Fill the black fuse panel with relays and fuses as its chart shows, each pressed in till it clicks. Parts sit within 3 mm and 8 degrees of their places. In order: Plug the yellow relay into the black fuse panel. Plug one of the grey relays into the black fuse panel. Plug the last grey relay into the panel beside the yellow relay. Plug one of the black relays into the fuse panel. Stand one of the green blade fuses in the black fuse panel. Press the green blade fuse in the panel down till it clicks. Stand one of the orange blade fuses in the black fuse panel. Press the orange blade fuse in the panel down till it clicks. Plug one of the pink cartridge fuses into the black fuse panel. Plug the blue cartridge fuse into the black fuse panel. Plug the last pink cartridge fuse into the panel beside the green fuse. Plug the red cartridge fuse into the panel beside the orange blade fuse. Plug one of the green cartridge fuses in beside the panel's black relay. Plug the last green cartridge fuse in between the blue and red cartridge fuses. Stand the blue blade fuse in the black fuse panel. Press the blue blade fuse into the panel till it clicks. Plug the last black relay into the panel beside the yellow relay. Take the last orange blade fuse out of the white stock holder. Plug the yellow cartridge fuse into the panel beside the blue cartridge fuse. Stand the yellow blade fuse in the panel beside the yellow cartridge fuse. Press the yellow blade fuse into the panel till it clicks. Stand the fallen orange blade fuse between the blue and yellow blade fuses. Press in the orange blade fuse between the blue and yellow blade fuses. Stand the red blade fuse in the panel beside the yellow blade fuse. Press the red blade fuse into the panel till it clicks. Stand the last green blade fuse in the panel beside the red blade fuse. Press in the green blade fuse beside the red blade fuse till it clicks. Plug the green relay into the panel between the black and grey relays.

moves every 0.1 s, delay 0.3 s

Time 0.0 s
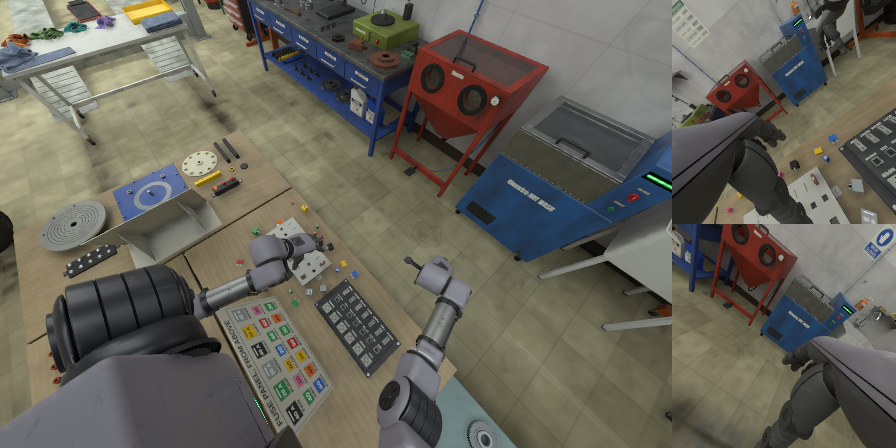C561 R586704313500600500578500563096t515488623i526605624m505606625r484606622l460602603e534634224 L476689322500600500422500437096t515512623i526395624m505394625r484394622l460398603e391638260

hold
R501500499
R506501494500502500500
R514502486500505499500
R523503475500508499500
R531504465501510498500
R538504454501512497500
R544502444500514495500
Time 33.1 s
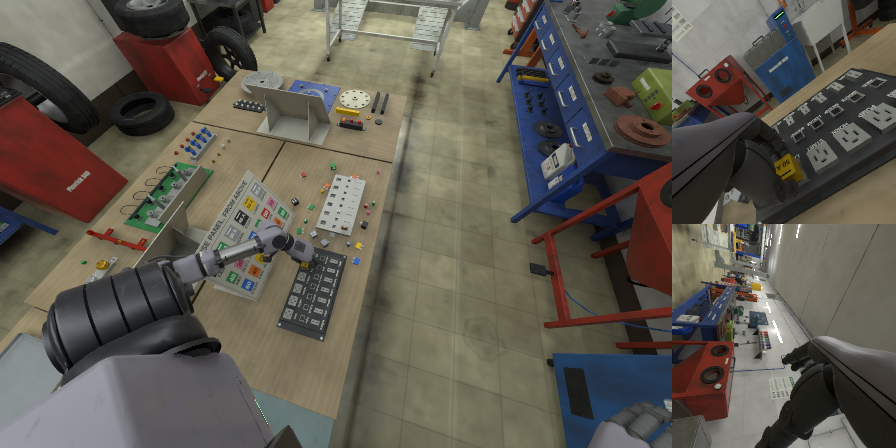C561 R627624216595530498518449584096t515488623i526605624m505606625r484606622l460602603e552623118 L470716325502600498403502525026t514474624i522433626m505432625r488457555l472459551e392634284

L501476504500493501500t501505500i500496500r500503506l501502505
L503480507499487502500t501501500i500499499m500499500r500502508l501503505
L504487509499483502500t501502500i500498499m500498500l500502505
L504493510499482502500m500499500r500500504l500501504
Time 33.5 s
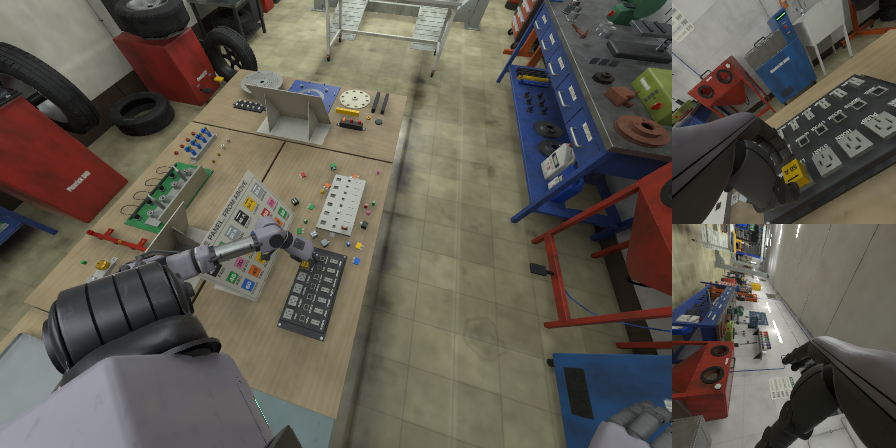C561 R627624216595530498518448584096t515488623i526605624m505606625r484606622l460602603e552623118 L470710325501600499403502523035t514478624i523428626m505428625r488458557l472460552e389631286

L503498510500481502500i500498500
L504500510500481501500r500500502
L503501510500481501500
L502501511499481502500
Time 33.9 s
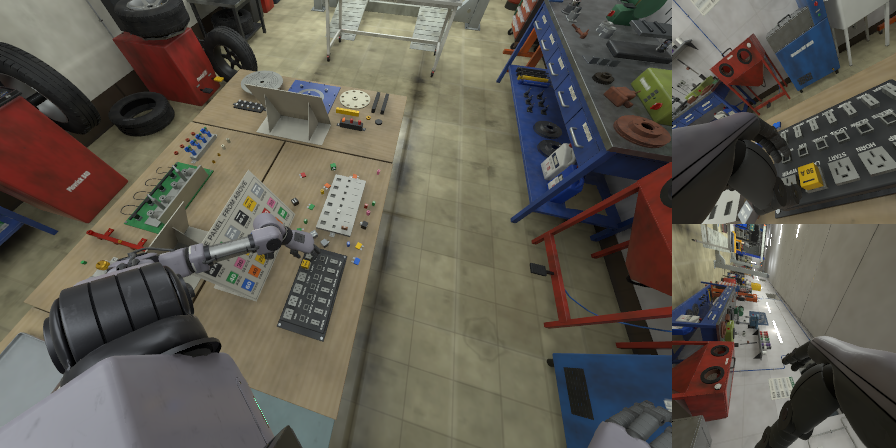C561 R627624216595530498518448584096t515488623i526605624m505606625r484606622l460602603e552623117 L471705329498600497400498499039t515480624i523426625m505426625r489460565l473463558e386628287

L502502511499481502500
L503502511500481501500
L502502511500481501500
L501502511500482501500
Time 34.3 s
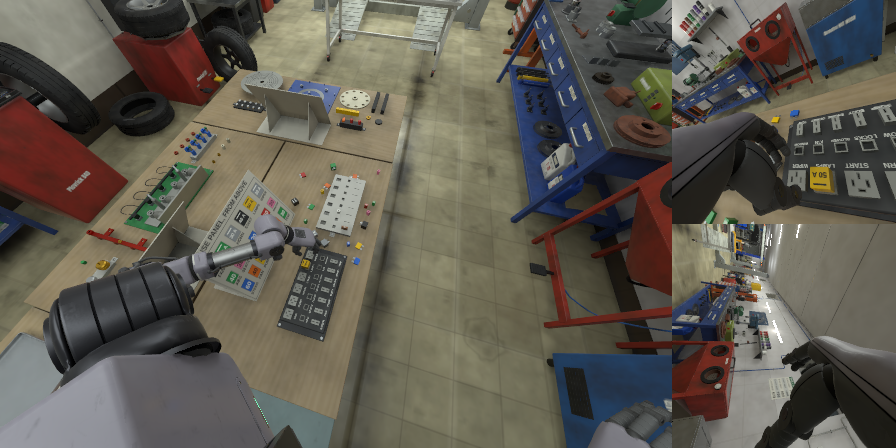C561 R627624216595530498518448584096t515488623i526605624m505606625r484606622l460602603e552623118 L472705333497600495404496472040t515481624i523426625m505426625r489460566l473463559e388632283

L501502511500481501500
L501502510501481501500
L501502510501481501500
L501502511500481501500
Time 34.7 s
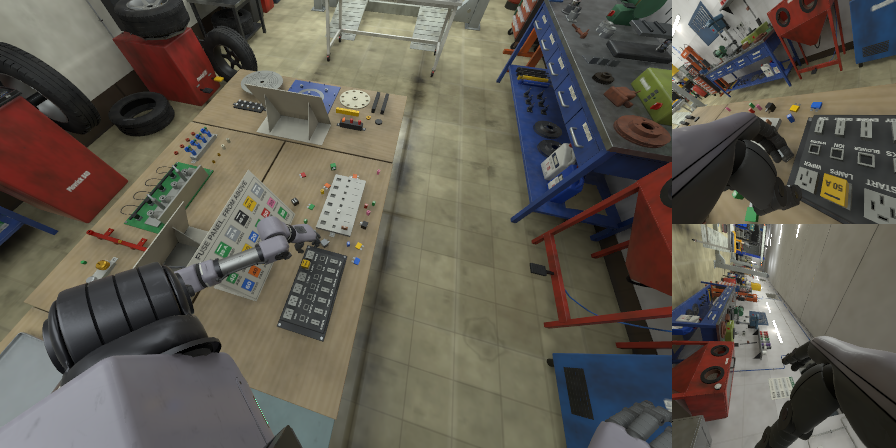C561 R627624216595530498519448584096t515488623i526605624m505606625r484606622l460602603e552623118 L473706338498600494414495449040t515481624i523426625m505426625r489460566l473463559e392637278

L501502512500481501500
L501502511501481502500
L501502510501481501500
L501502510501481501500
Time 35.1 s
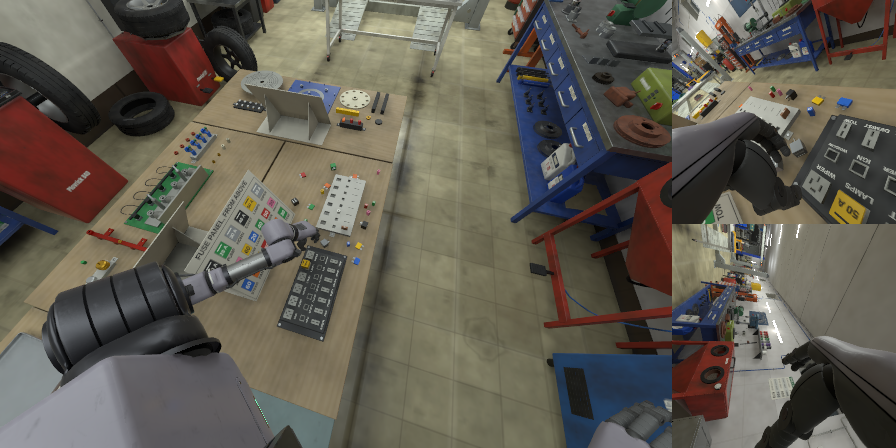C561 R627624216595530498518448584096t515488623i526605624m505606625r484606622l460602603e552623118 L473706343499600493434494425040t515481624i523426625m505426625r489460566l473463559e398641274

L500502511501482501500
L501502511501481501500
L500502511501481501500
L501502510501481501500
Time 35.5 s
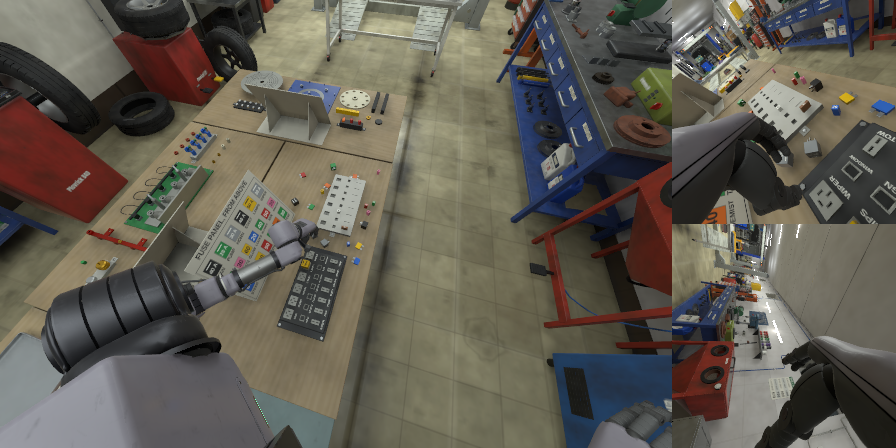C561 R627624216595530498519448584096t515488623i526605624m505606625r484606622l460602603e552623118 L473707347499600493454493411040t515481624i523426625m505426625r489460566l473463559e404645272

L500502510501481501500
L501502510501481501500
L500501510501482501500
L501501509501481501500
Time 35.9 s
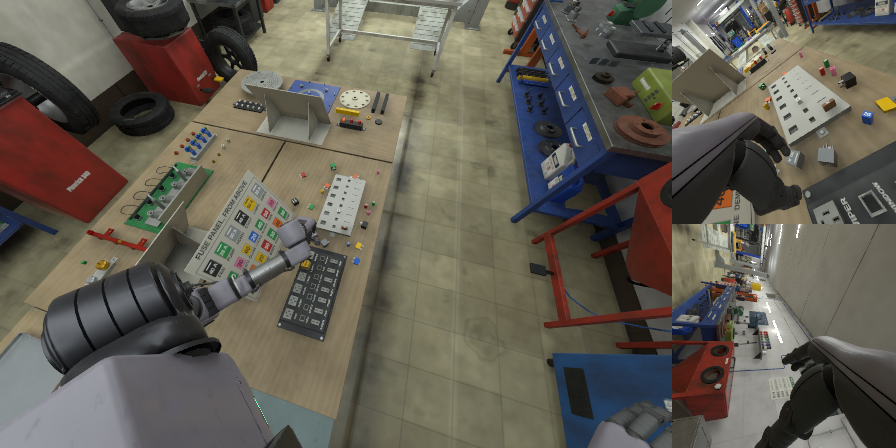C561 R627624216595530498519448584096t515488623i526605624m505606625r484606622l460602603e552623118 L474708352500600494484494401040t515481624i523426625m505426625r489460566l473463559e412649271

L500502509502481501500
L501502509502481501500
L500502509502481501500
L501501509502481501500
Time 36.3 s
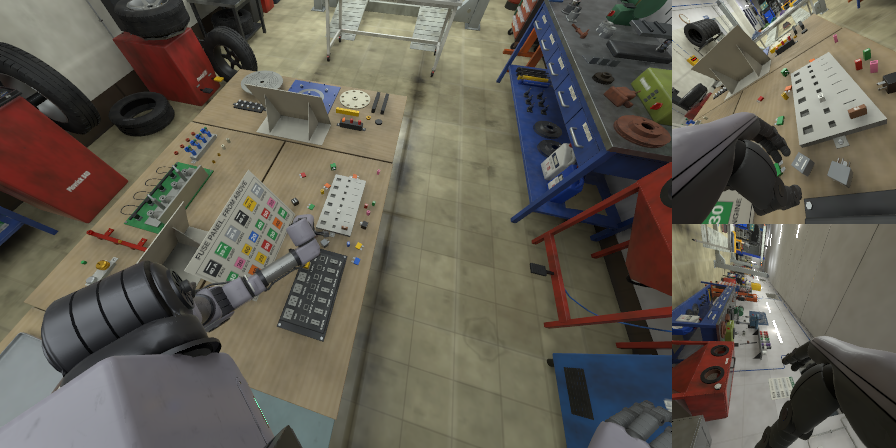C561 R627624216595530498519448584096t515488623i526605624m505606625r484606622l460602603e552623118 L474709356501600495512495401040t515481624i523426625m505426625r489460566l473463559e421651272

L501501508502482501500
L501501508502483501500
L500501507501486501500
L500501504501490500500
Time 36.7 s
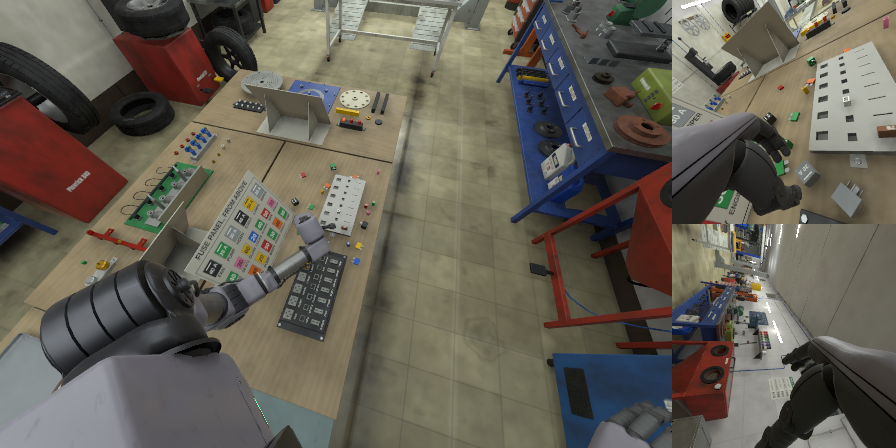C561 R627624216595530498519448584096t515488623i526605624m505606625r484606622l460602603e552623118 L474709360501600498538498408040t515481624i523426625m505426625r489460566l473463559e429653274

L500500502501495500500
hold
hold
hold
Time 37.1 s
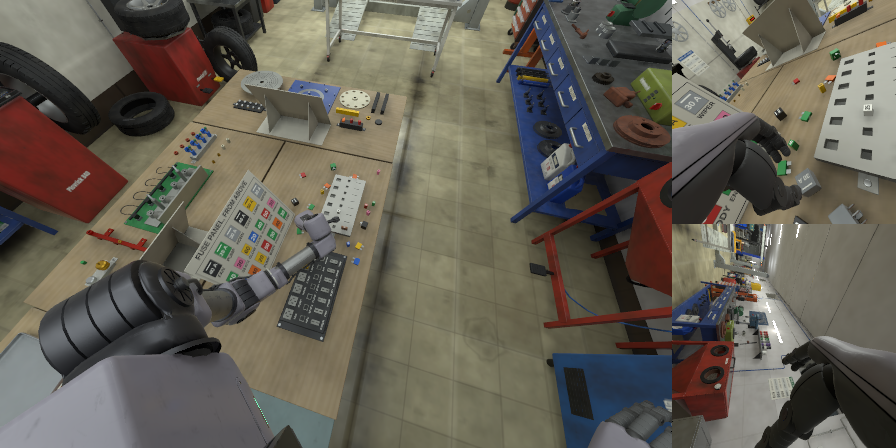C561 R627624216595530498518448584096t515488623i526605624m505606625r484606622l460602603e552623118 L474710362500600500554500416040t515481624i523426625m505426625r489460566l473463559e436653277

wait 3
L502510498
L505520497499501500500
L504524498
L501522500
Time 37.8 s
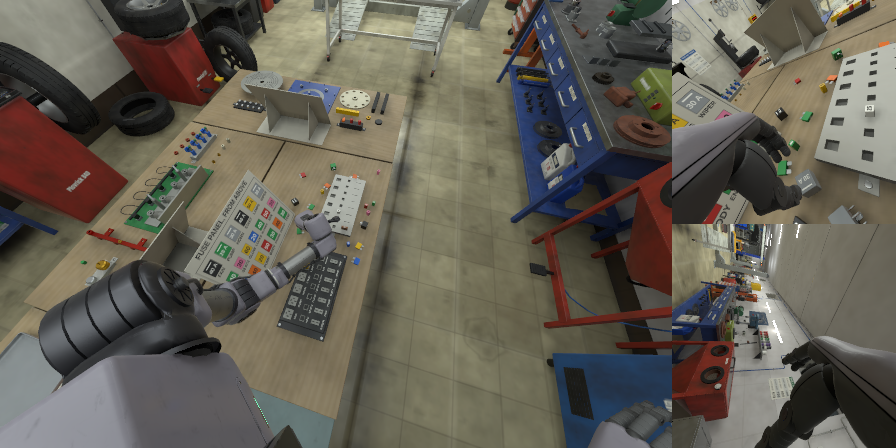C561 R627624216595530498518448584096t515488623i526605624m505606625r484606622l460602603e552623118 L474710362500600501555501416040t515481624i523426625m505426625r489460566l473463559e436653277

L500518500
L500513499
L500508500
L499505500
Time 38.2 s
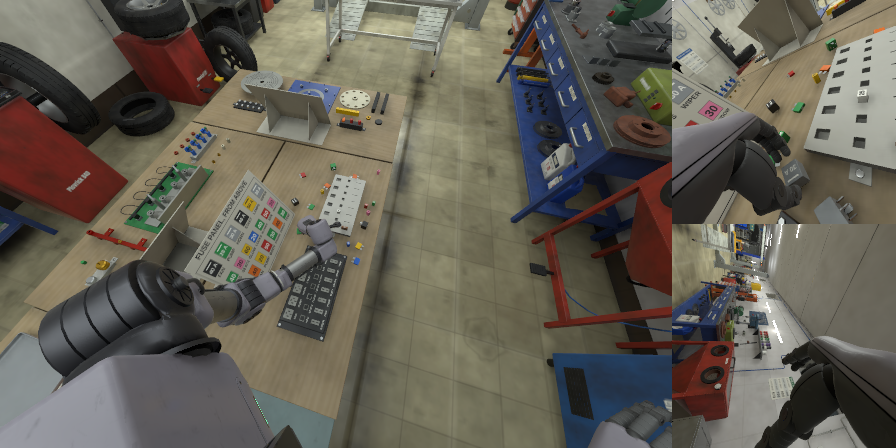C561 R627624216595530498519448584096t515488623i526605624m505606625r484606622l460602603e552623118 L475719362500600499554500416040t515481624i523426625m505426625r489460566l473463559e439653277

hold
L500501500
Lt500499500m500501500
Lt500495500i500504500m500504500
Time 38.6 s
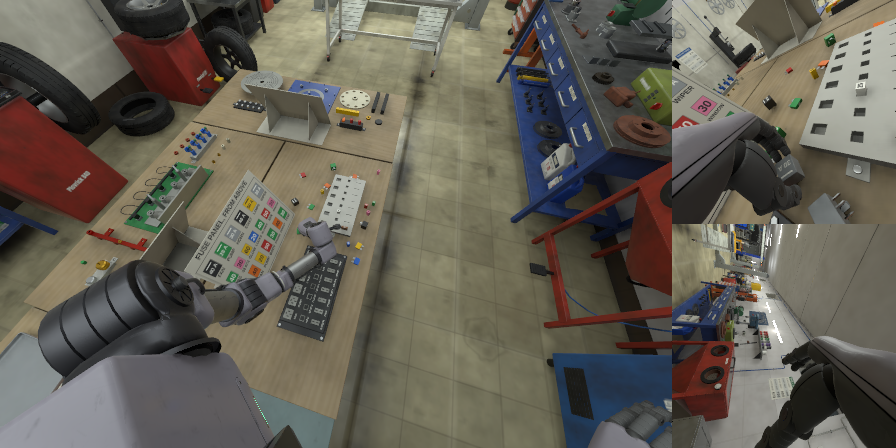C561 R627624216595530498519448584096t515488623i526605624m505606625r484606622l460602603e552623118 L475723362500600500554500416040t515481624i523426625m505426625r489460566l473463559e441653277

hold
Li500504500m500504500
Lt500497500i500504500m500504500
Lt500497500m500504500
Lt500497500i500504500m500504500
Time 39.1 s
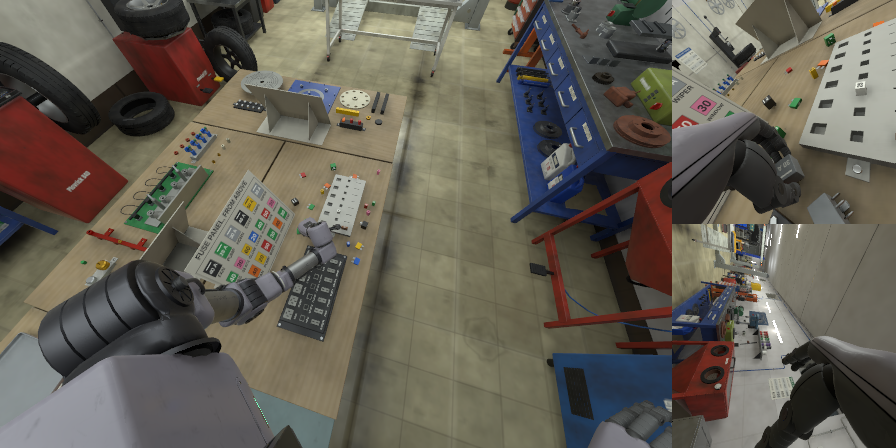C561 R627624216595530498518448584096t515488623i526605624m505606625r484606622l460602603e552623118 L475723362500600500554500416033t515477624i523429625m505429625r489460566l473463559e441653277

Lt500497500i500504500m500504500
Lt500501500i500499500m500499500
Lt501490497i500503499m500504498r500500499l500500499
Lt502479494i499508498m500509497r500500497l500500498
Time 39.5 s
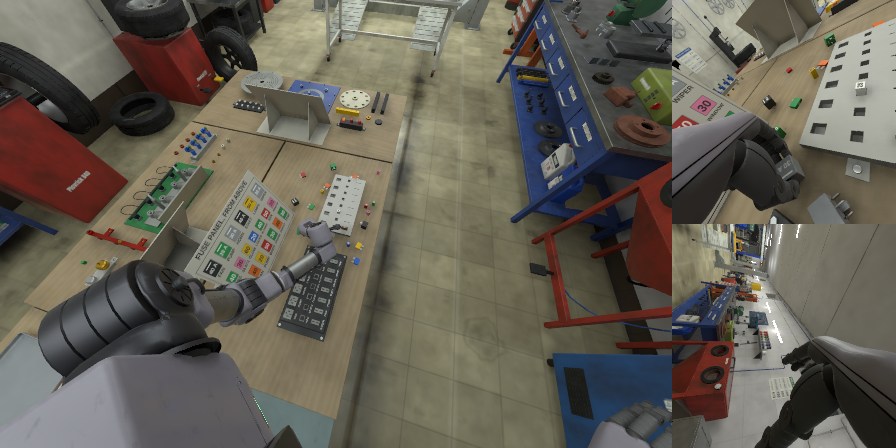C561 R627624216595530498518448584096t515488623i526605624m505606625r484606622l460602603e552623118 L475723362500600500554500416027t515474624i522432625m505433625r489460566l473463559e441653277

Lt502473490i499513496m500513495l500500497
Lt502475491i499513496r500500497
L500499500t502475491i499514495m500514494r500500497l500500498
L500497500i499514496l500500498
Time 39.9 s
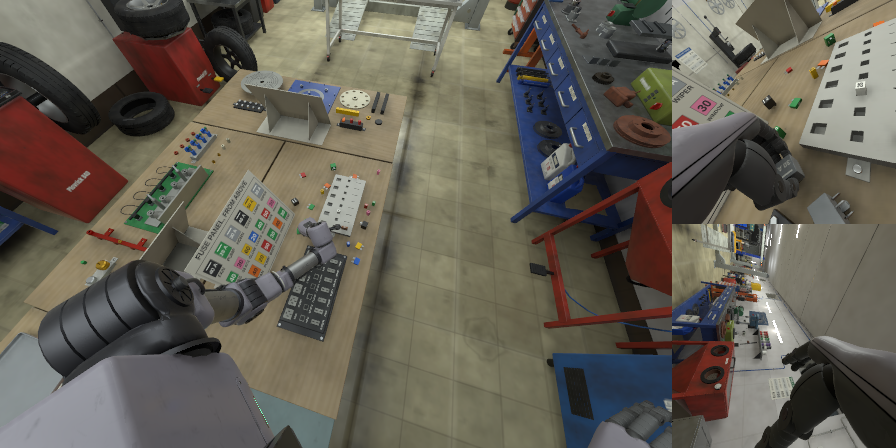C561 R627624216595530498518449584096t515488623i526605624m505606625r484606622l460602603e552623118 L475723362500600500554500416024t516472624i522433625m505434625r489459565l473463558e441653277

L500493500r500500497l500500498
L500489500
L500484500m500513495r500499497l500499498
L500480500
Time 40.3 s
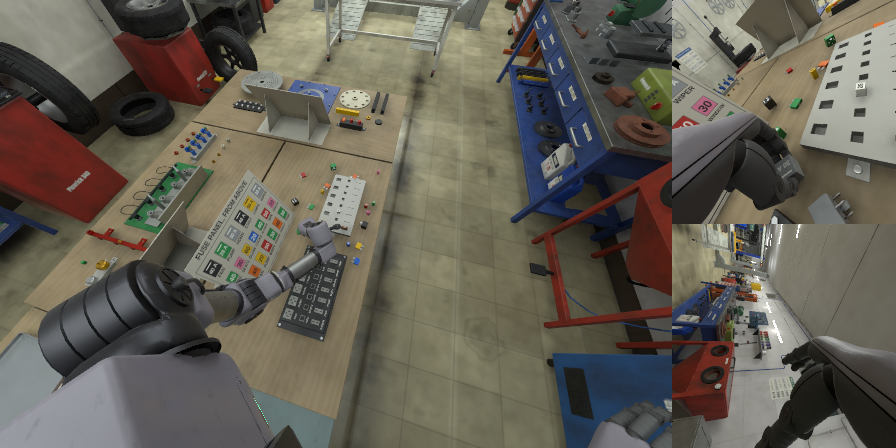C561 R627624216595530498518448584096t515488623i526605624m505606625r484606622l460602603e552623118 L475722362500600500554500416022t515471624i522434625m505434625r489459561l473463555e441653277

L501480500
L501484500r500499498l500499499
L500491500
hold
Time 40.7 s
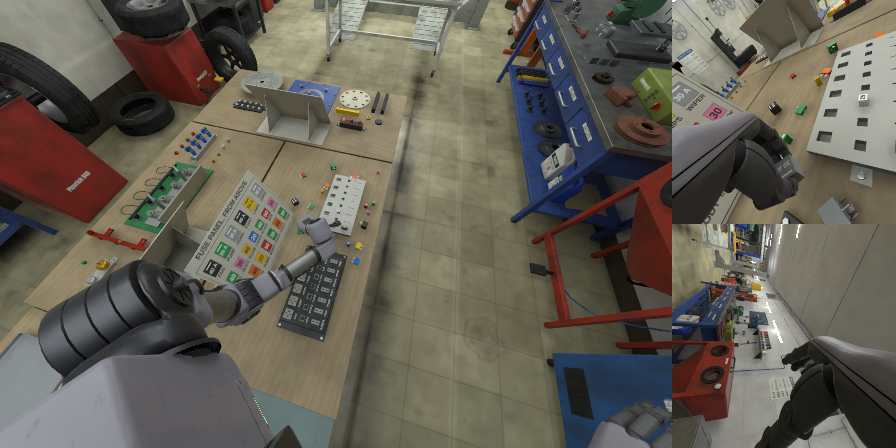C561 R627624216595530498518448584096t515488623i526605624m505606625r484606622l460602603e552623118 L475716361500600500554500416022t515471624i522434625m505434625r488459558l473462553e438653277

Lr500499500l500499499
hold
L500499500
L500498497500504500500
L499497494500509500500
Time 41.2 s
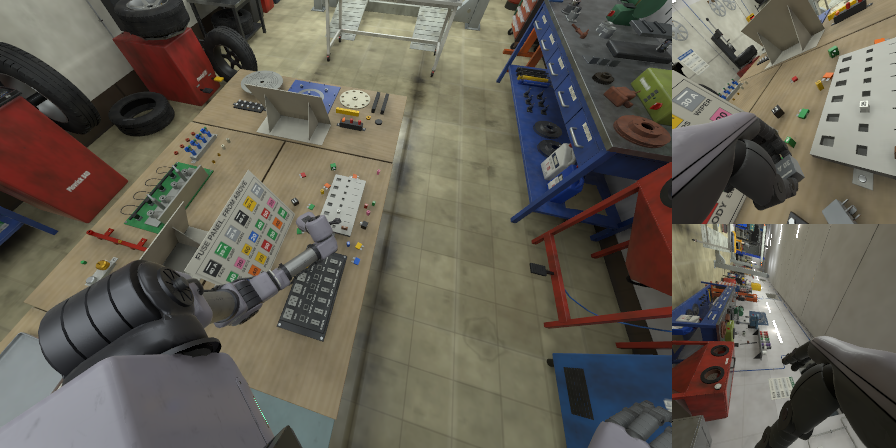C561 R627624216595530498518449584096t515488623i526605624m505606625r484606622l460602603e552623118 L475712361500600500554500416022t515471624i522434625m505434625r488458556l472461552e437653277

L497495490499514500500
L497493488499517499500
L497493487499519499500
L497493486499520499500
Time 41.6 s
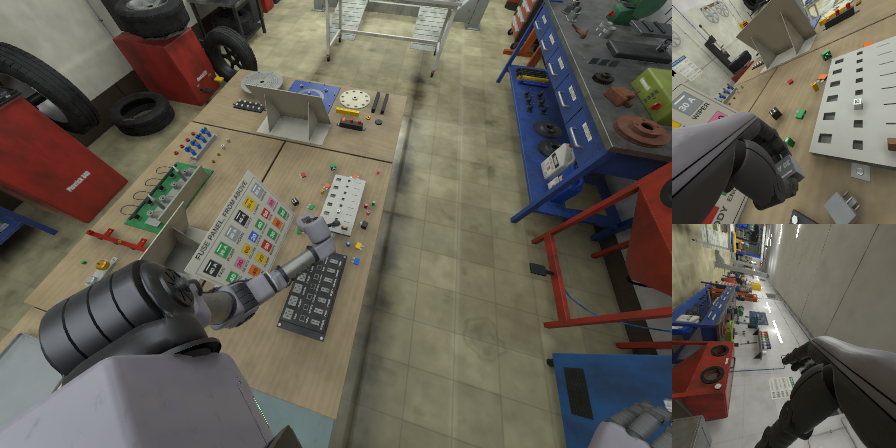C561 R627624216595530498518448584096t515488623i526605624m505606625r484606622l460602603e552623118 L475711360500600500549500413022t515471624i522434625m505434625r488457556l472460551e435653275

L497493486498519499500
L497493486498519499500
L497494486499520499500
L497494484499520499500
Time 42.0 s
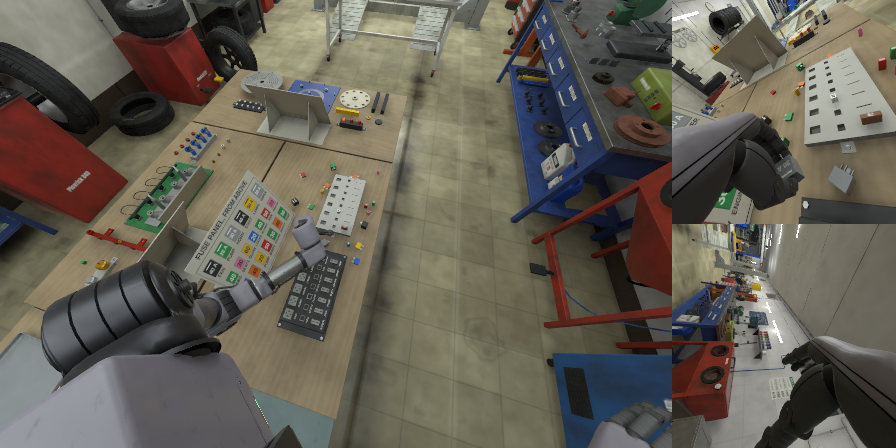C561 R627624216595530498518449584096t515488623i526605624m505606625r484606622l460602603e552623118 L474708354500600498521498402022t515471624i522434625m505434625r488457556l472460551e425653270

L497494484499519499500
L498494484499519499500
L497494484499520499500
L497495484499520500500t504475491
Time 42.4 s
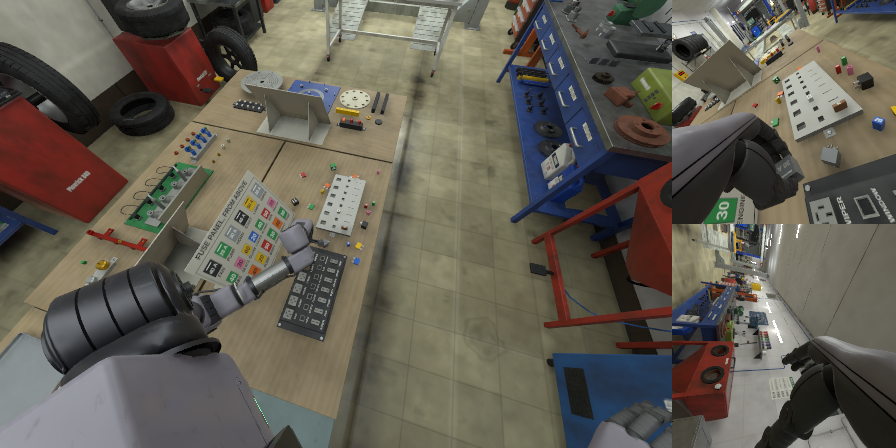C561 R627624216595530498518449584096t515488623i526605624m505606625r484606622l460602603e552623118 L473705348500600496492496400022t515471624i522434625m505434625r488457556l472460551e414650267

L497495484500519500500
L497495483500519499500
L497495483499519499500
L497495484499520499500
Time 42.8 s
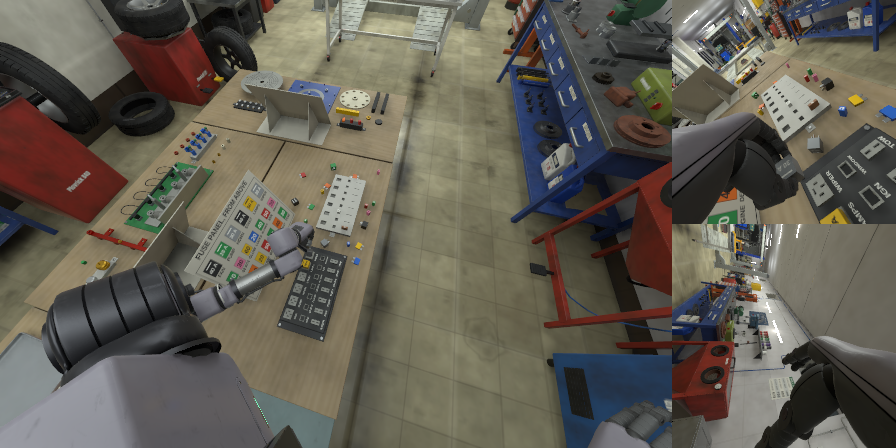C561 R627624216595530498518448584096t515488623i526605624m505606625r484606622l460602603e552623117 L472703341499600495464495407022t515472624i522434625m505435625r488457556l472460551e404646265

L497496484499520499500
L497496483500519499500
L497497482500519500500
L497497482500520500500
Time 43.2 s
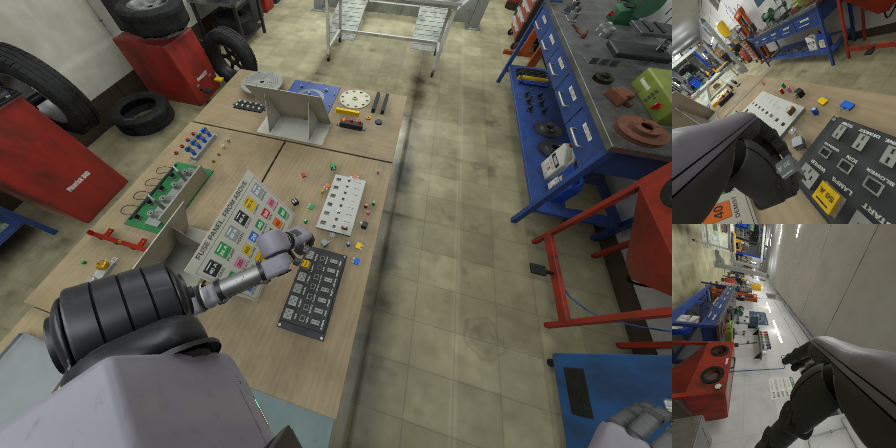C561 R627624216595530498518448584096t515488623i526605624m505606625r484606622l460602603e552623118 L470701334499600495440496420022t516472624i522434625m505435625r488457556l472460551e395641265

L497498482499520499500
L496498483500519499500
L496499482500519499500
L497499482500519499500
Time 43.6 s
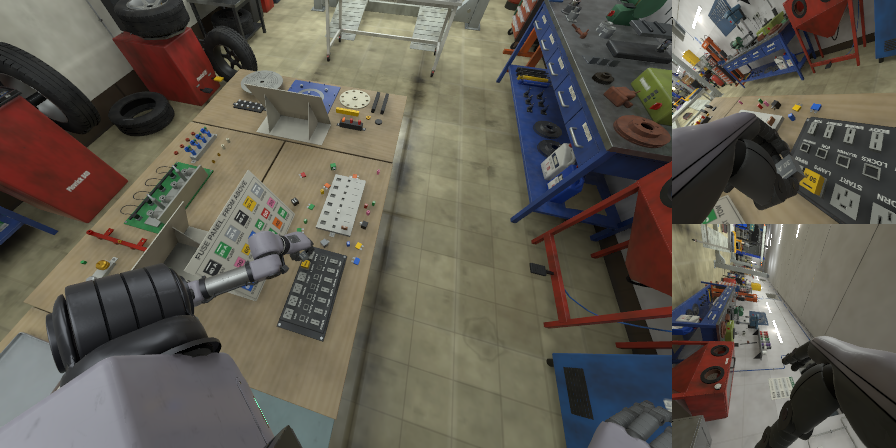C561 R627624216595530498518449584096t515488623i526605624m505606625r484606622l460602603e552623118 L469699327498600497420496441022t516472624i522434625m505435625r488457556l472460551e387635267

L497499483500519499500
L496500483500519499500
L496501482500520499500
L496501482500520499500
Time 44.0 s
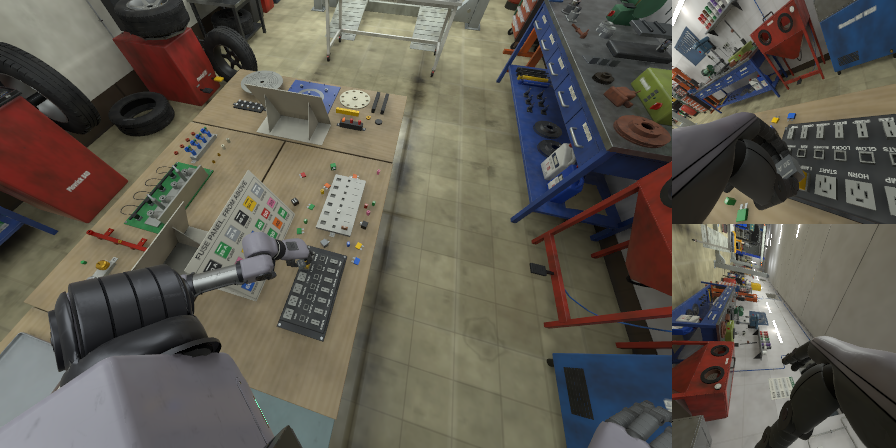C561 R627624216595530498518449584096t515488623i526605624m505606625r484606622l460602603e552623118 L468699320498600498407497462022t516472624i522434625m505435625r488457556l472460551e380628270

L496502482500519499500
L495503482500519498500
L495505483500519498500
L494507484501519498500
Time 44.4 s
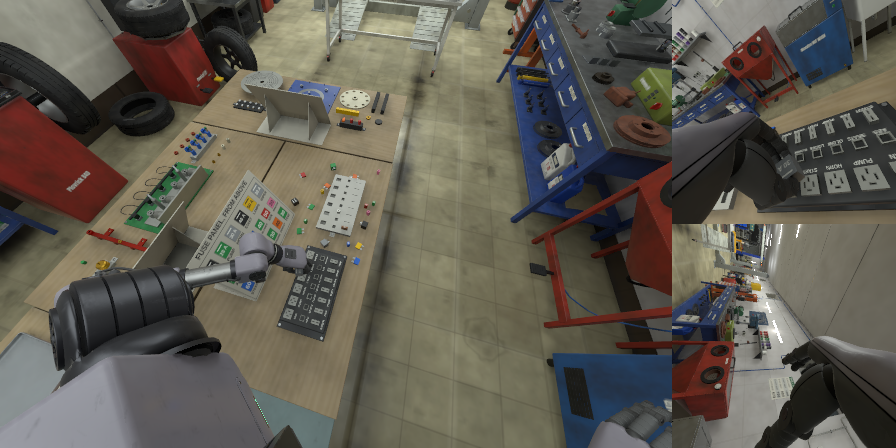C561 R627624216595530498519448584096t515488623i526605624m505606625r484606622l460602603e552623118 L466699311499600499400499493022t516472624i522434625m505435625r488457556l472460551e377623274

L494512485501518498500
L495515488500515499500
L498517493500509499500
L499518497t502475491
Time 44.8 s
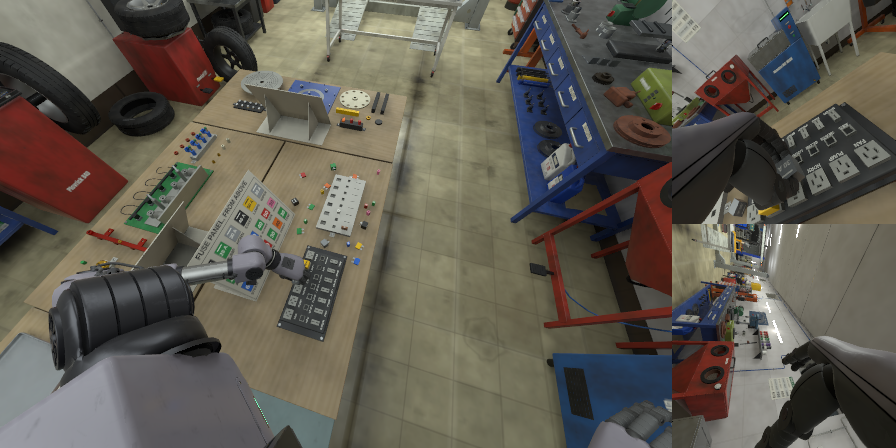C561 R627624216595530498519448584096t515488623i526605624m505606625r484606622l460602603e552623118 L464702304502600501402501521022t516472624i522434625m505435625r488457556l472460551e375621276

L500515499499501500500
L500511500
L500506500
hold
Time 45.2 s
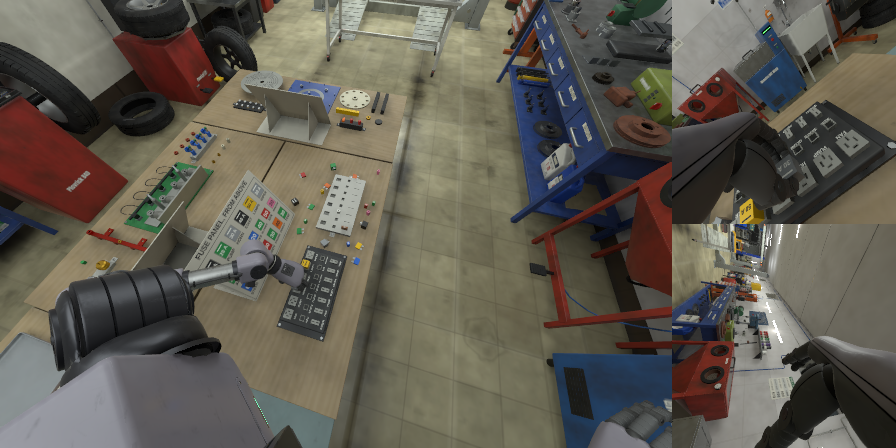C561 R627624216595530498519449584096t515488623i526605624m505606625r484606622l460602603e552623118 L463708302503600501405503532022t516472624i522434625m505435625r488457556l472460551e378625272

L500500500
hold
hold
hold
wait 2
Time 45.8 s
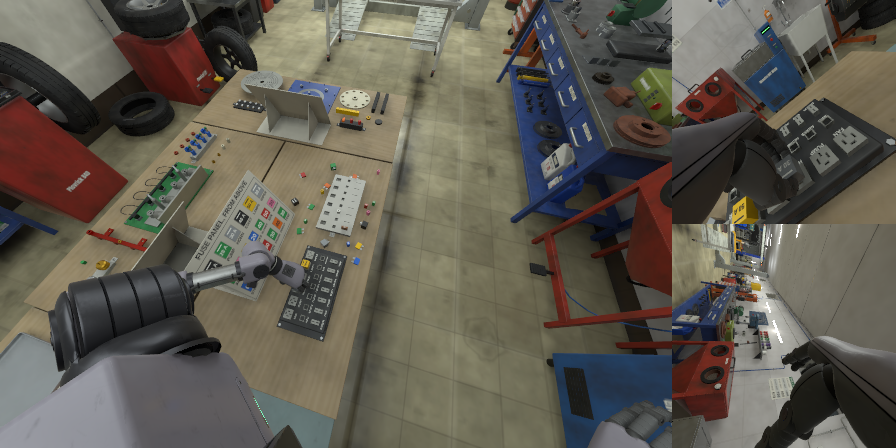C561 R627624216595530498518449584096t515488623i526605624m505606625r484606622l460602603e552623118 L463711301503600500405503532022t515472624i522434625m505435625r488457556l472460551e380627271

hold
L500500501
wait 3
L500501501501499500500
L500501501501498500500
L499503500
L500503500
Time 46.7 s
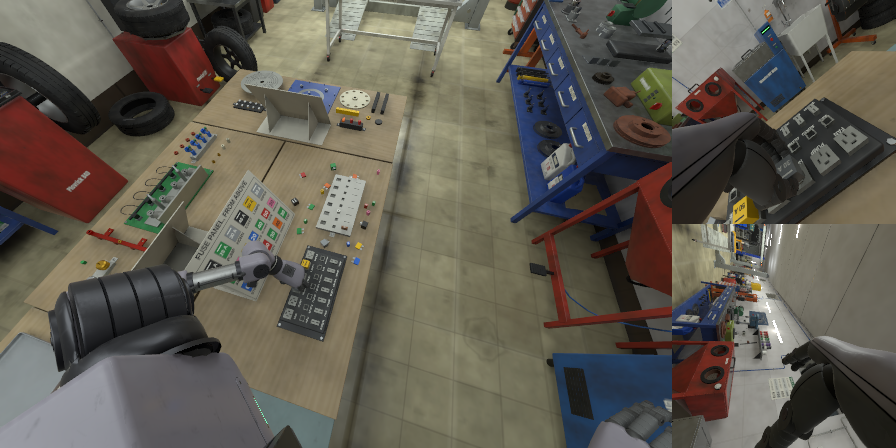C561 R627624216595530498518449584096t515488623i526605624m505606625r484606622l460602603e552623118 L463711302503600500405503532022t515472624i522434625m505435625r488457556l472460551e380627271

L500504500
L500504500501500500500
L499504500
hold
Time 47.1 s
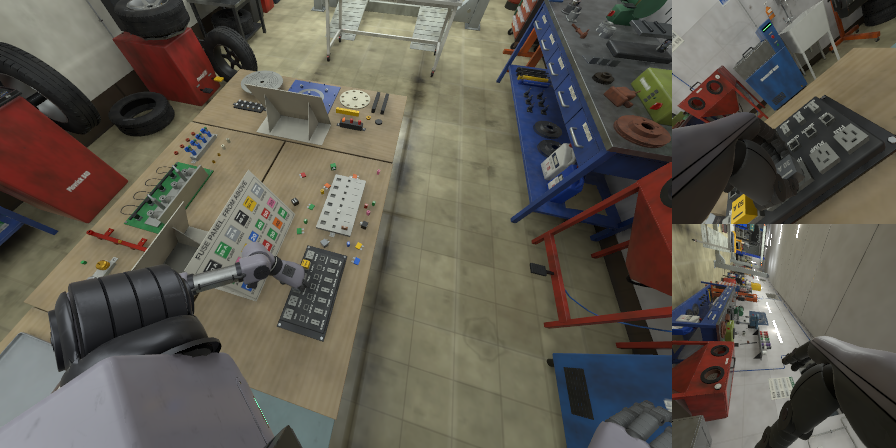C561 R627624216595530498518449584096t515488623i526605624m505606625r484606622l460602603e552623118 L463713302503600501405502530022t515472624i522434625m505435625r488457556l472460551e380628270

L499502501
hold
hold
L499504500
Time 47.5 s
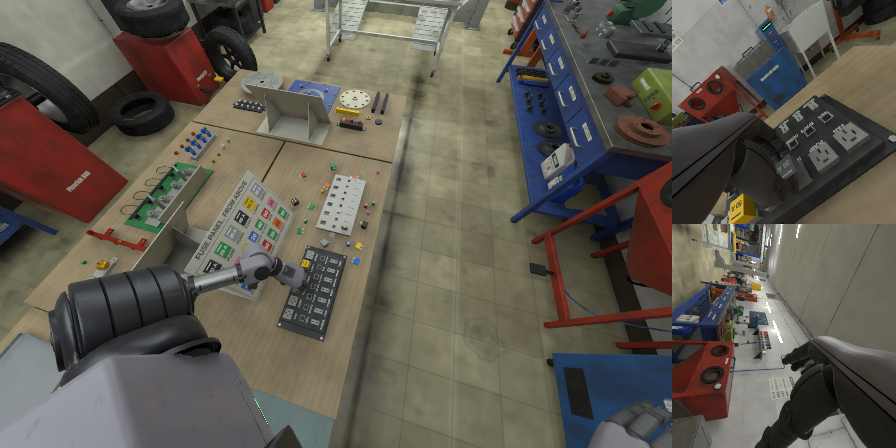C561 R627624216595530498518448584096t515488623i526605624m505606625r484606622l460602603e552623118 L463714302503600502405502530022t515472624i522434625m505435625r488457556l472460551e381629269

L499505500500501500500
L498506500
L498507500
L498508499
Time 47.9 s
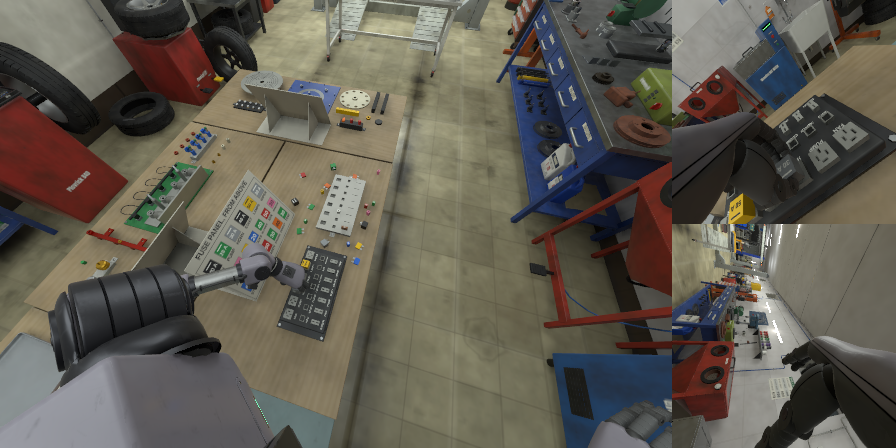C561 R627624216595530498518448584096t515488623i526605624m505606625r484606622l460602603e552623118 L463714302503600502405503530022t515471624i522434625m505435625r488457556l472460551e381629269

L497508499
L497508499
L497507499
hold
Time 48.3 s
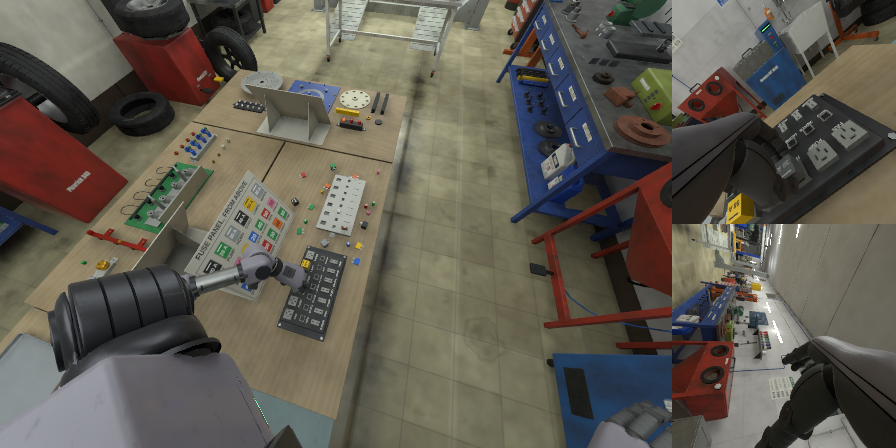C561 R627624216595530498518448584096t515488623i526605624m505606625r484606622l460602603e552623118 L463715302504600501405503531022t515471624i522434625m505435625r488457556l472460551e382630269

hold
L498505500t501487497i499507498m500507498
L498503500t500501500i500501500m500501500
L499502500i500499500m500499500
L499500500
L500499500t500501500i500499500m500499500
L500496500
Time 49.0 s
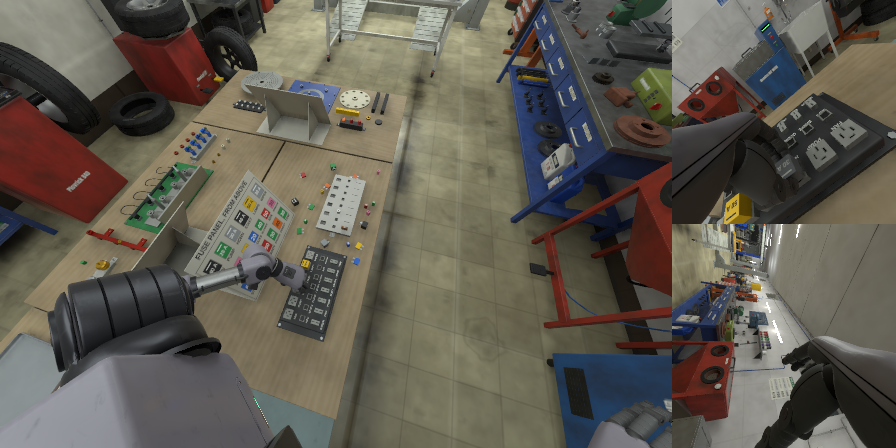C561 R627624216595530498518448584096t515488623i526605624m505606625r484606622l460602603e552623118 L463715302504600501405503531024t515472624i522433625m505434625r488457556l472460551e382630268

L500486500t500505500i500496500m500496500
L499474500t500505500r500502504l500501504
L499466501r500503507l501502505
L500464500r500503507l501502506
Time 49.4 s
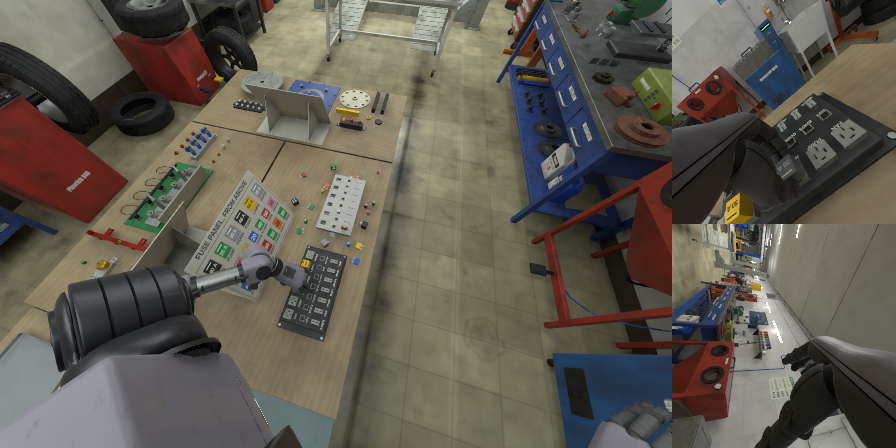C561 R627624216595530498518449584096t515488623i526605624m505606625r484606622l460602603e552623118 L463715302503600501405503531027t515474624i522431625m505432625r488457556l472460551e382630269

L501476500r500501505l500501504
Lr500500503l500500503
hold
Lr500500501l500500501
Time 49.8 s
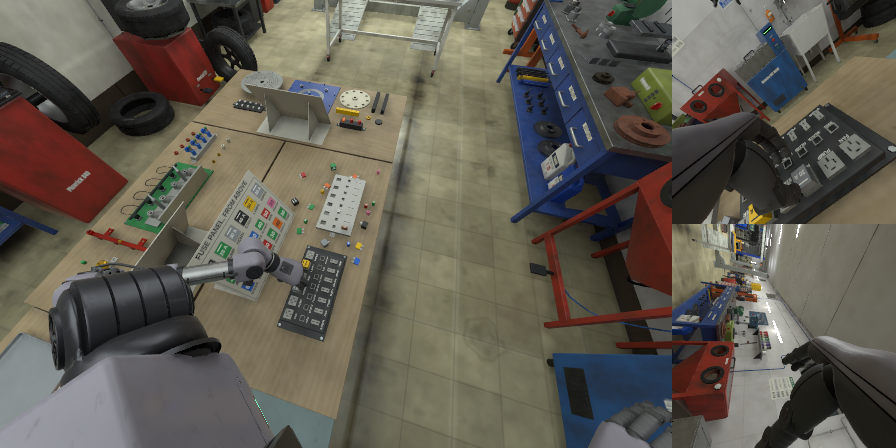C561 R627624216595530498518448584096t515488623i526605624m505606625r484606622l460602603e552623117 L463704302503600502405502531036t515479624i523428625m505428625r489460561l473462555e374619277

L499500500r500500501
Lt500503501i501495501m500504498
Lt499513502i501485502m500517487
Lt499524501i502475501m500526469
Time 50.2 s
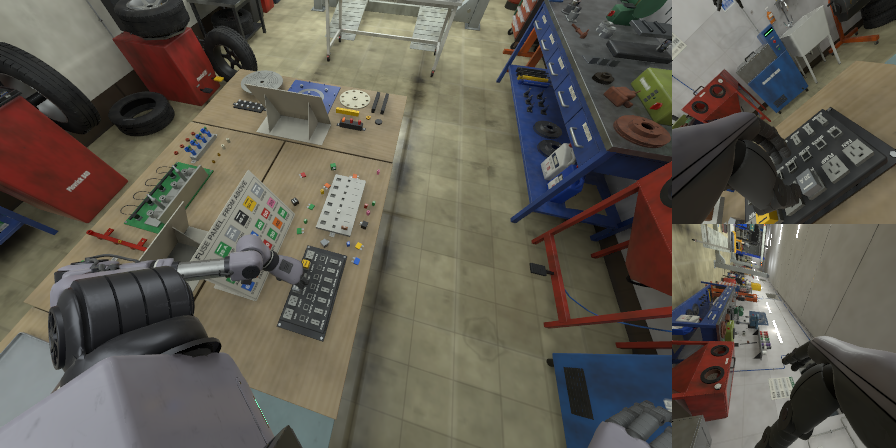C561 R627624216595530498518449584096t515488623i526605624m505606625r484606622l460602603e552623118 L463700302503600502405502531036t515479624i523428625m505428625r489460565l473462559e374617279

Lt500528499i502477499m500522461
Lt501520497i502484497m500509470
Lm500502482
Lm500500491
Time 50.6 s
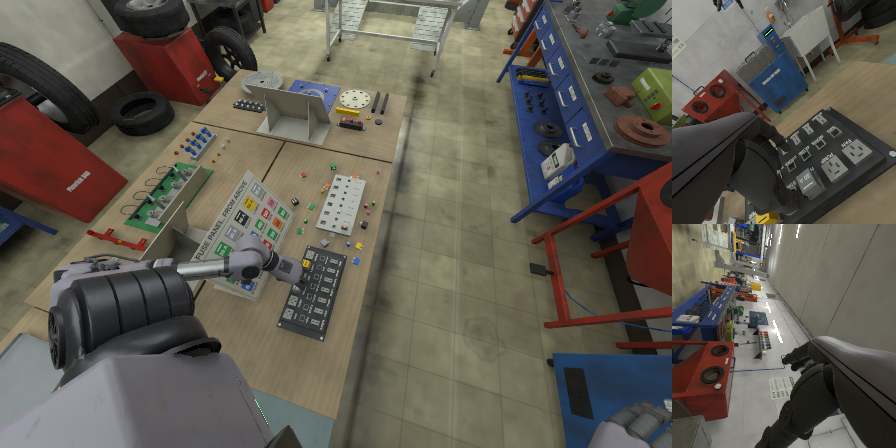C561 R627624216595530498518448584096t515488623i526605624m505606625r484606622l460602603e552623118 L463700302503600501405503531048t514492626i524411628m505447609r489460566l473462559e373617279

hold
L501501502t500494501i500502500m500500498
L506503511500502501500t500490501i500505501
L513505523500505501500t499488501i499508501
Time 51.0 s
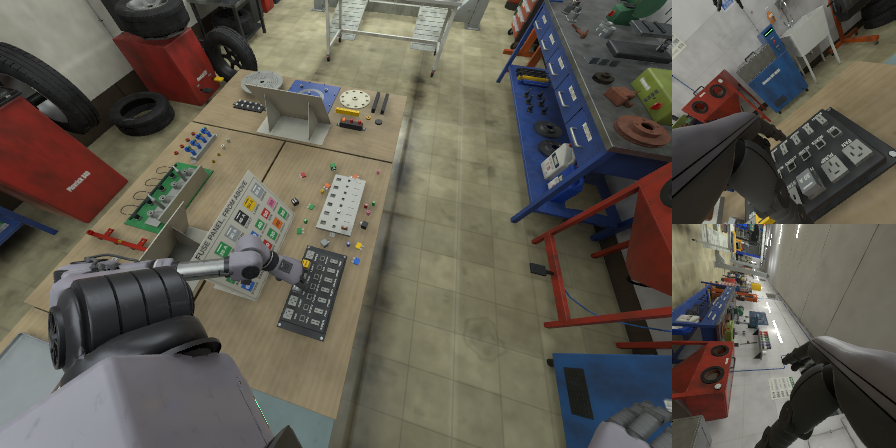C561 R627624216595530498518448584096t515488623i526605624m505606625r484606622l460602603e552623118 L463700302503600501405502531071t515512623i526395625m505456576r489460566l473462559e373617279

L520507537500508501500t500489500i499509500
L523509545500509501500t500489500i499510500
L524510549500510501500t500489500i499510500
L524510550500510501500t500489500i499510500
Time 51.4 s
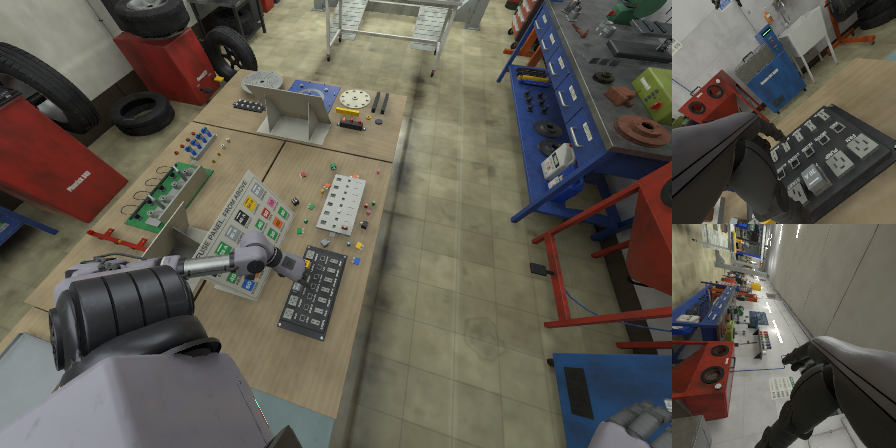C561 R627624216595530498519449584096t515488623i526605624m505606625r484606622l460602603e552623118 L465701306502600501406502534059t515502624i525401626m505456574r489460566l473462559e377620282

L525510551499511500500t500489500i499510500
L525511551499511500500t500496500i499510500
L524512550499510500500t500499500
L521513545500509500500t500499500i500505500
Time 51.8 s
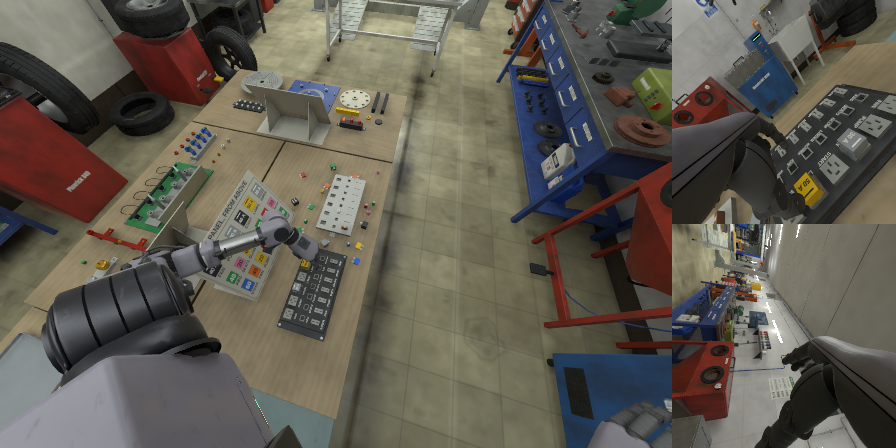C561 R627624216595530497519448584096t515488623i526605624m505606625r484606622l460602603e552623118 L475705326501600501412501547038t515488624i524414626m505456574r489460566l473462559e395633291

L517512535500508500500i500504500
L512511525500506500500t500497500
L506507513501503501500t500497500i500504500
L501503504t500489498i499512497m500500497r500500498l500500498
